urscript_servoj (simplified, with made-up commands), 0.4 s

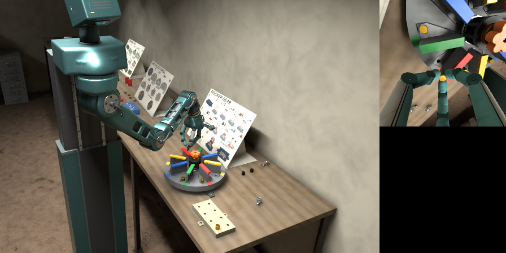R joints -113 40 81 -8 -95 -162, -119 468 116, -1 -22 -97, 5 -97 22, 11, tips 0 -14 152, 11 7 152, -12 7 152. Torso joints 656. Base. Camera 1086 -287 878, -77 48 -42, 52 85 3
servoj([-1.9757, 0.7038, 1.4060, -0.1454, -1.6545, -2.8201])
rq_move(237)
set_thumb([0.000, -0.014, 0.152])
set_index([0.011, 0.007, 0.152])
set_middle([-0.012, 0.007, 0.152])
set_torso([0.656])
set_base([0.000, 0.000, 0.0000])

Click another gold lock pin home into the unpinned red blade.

servoj([-1.9748, 0.6818, 1.3997, -0.1438, -1.6195, -2.8173])
rq_move(255)
set_thumb([0.000, -0.003, 0.146])
set_index([-0.004, -0.002, 0.143])
set_middle([0.003, -0.002, 0.143])
set_base([0.000, 0.000, -0.0004])
